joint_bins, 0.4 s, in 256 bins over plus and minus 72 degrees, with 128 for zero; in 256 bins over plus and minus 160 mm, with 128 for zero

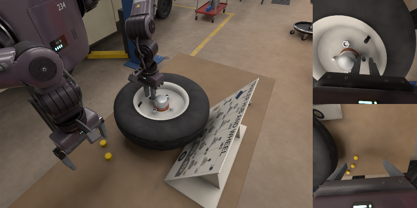R joints 133 66 -134 136 -76 10 -11, 338 -260 221, -1 1 -100, -25 -97 -1, 110. L joints 116 18 -126 113 -56 12 -110, 405 64 166, 0 0 -100, -93 36 0, 23. Torso joints 785. Base. Camera 624 -442 664, -25 66 -71, 95 32 -4

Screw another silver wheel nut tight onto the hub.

128 128 128 128 128 128 128 255 119 133 138 126 117 123 214 54 128 128 128 128
